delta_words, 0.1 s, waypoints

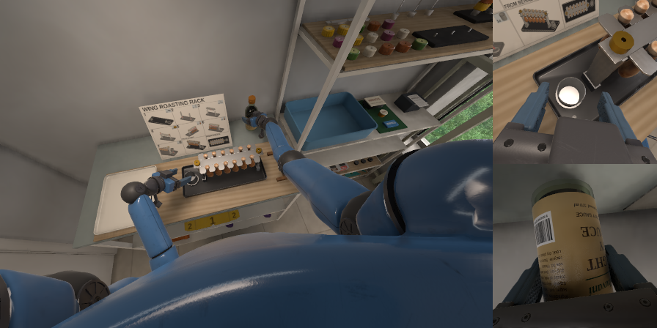R 23 727 753, -44 48 76, -87 0 -50, 80. L -299 684 331, 35 70 63, 88 -1 -48, 72. Base. Head -14 60. Camera 823, 0 87 50, 100 0 0

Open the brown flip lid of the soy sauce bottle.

R left 18 up 37 near 19 ccw 10 close 10 L right 17 up 52 away 24 tipaway 7 cw 6 tipright 5 close 28 B500500500 E499499
